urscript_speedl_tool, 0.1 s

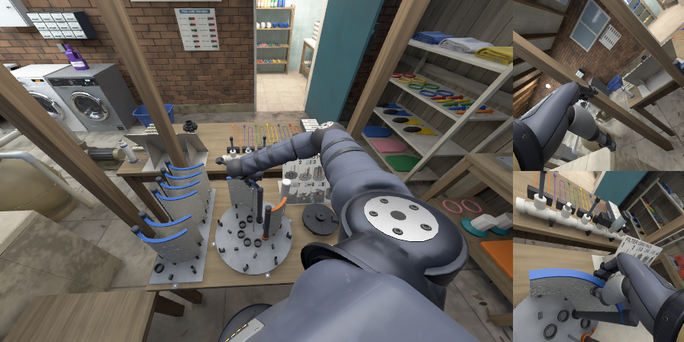R -25 621 522, 1 100 1, 53 -1 85, 6, tips 15 34 124, 24 56 125, 5 54 125, -10 43 56, -22 42 51. L -671 310 269, -29 87 41, 11 45 -89, 96, tips 15 12 123, 21 -106 124, 4 -106 125, -13 -107 122, -28 -104 102. Base. Head -40 46. Camera 1592, 0 72 69, 100 0 0

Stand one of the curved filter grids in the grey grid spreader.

speedl(in_tool([0.000, 0.000, 0.000, 0.00, 0.00, 0.00]), a=5) # right
rq_move(230) # right
set_thumb([0.001, -0.013, -0.002]) # right
set_index([-0.001, 0.015, 0.001]) # right
set_middle([-0.003, 0.014, 0.002]) # right
set_ring([0.000, 0.000, 0.000]) # right
set_little([0.000, 0.000, 0.000]) # right
speedl(in_tool([0.000, 0.000, 0.000, 0.00, 0.00, 0.00]), a=5) # left
rq_move(0) # left
set_thumb([0.000, 0.000, 0.000]) # left
set_index([0.000, 0.000, 0.000]) # left
set_middle([0.000, 0.000, 0.000]) # left
set_ring([0.000, 0.000, 0.000]) # left
set_little([0.000, 0.000, 0.000]) # left
set_base([0.000, 0.000, 0.00])
set_head([0.00, 0.00])
